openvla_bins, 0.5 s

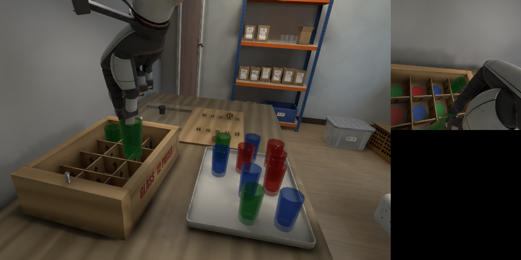R -147 -25 493, -3 92 38, -62 -31 72, 0, tips 22 56 176, 24 74 178, 9 64 89, -14 61 80, -31 59 73. Base. Camera 376, 6 -90 -42

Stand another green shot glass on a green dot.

125 145 137 132 127 130 0 128 128 128 128 128 128 128 128 128 128 128 128 128 128 128 128 128 128
